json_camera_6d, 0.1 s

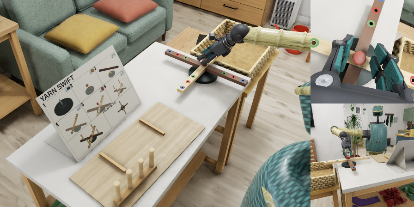R 244 -229 1623, -57 35 75, 48 -60 64, 46. Base. Camera 1051, 1 -73 -68
{"arm": {"position": [0.244, -0.229, 1.623], "rotation": [-0.668, -0.724, -0.172, 0.481, -0.596, 0.643], "gripper": 0.046}, "base": [0.000, 0.000, 0.000]}

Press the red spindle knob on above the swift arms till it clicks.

{"arm": {"position": [0.244, -0.228, 1.623], "rotation": [-0.670, -0.723, -0.171, 0.480, -0.597, 0.642], "gripper": 0.046}, "base": [0.000, 0.000, 0.000]}
